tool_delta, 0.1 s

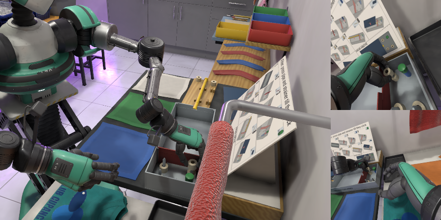R -131 483 458, 43 62 66, 84 0 -55, 50, tips 15 14 125, 24 79 126, 6 79 125, -10 40 66, -21 39 60. L 111 591 576, 19 98 -2, -98 19 7, 19, tips 15 -28 124, 24 -63 125, 6 -62 125, -10 -43 56, -22 -42 51. Base. Camera 664, 3 57 82, 100 -4 0

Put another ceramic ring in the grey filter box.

R500500500t500500500i499500500m500500500r500500500l500500500 L500501499500500500487t501499500i500500500m500500500r500500500l501501500 B500500500
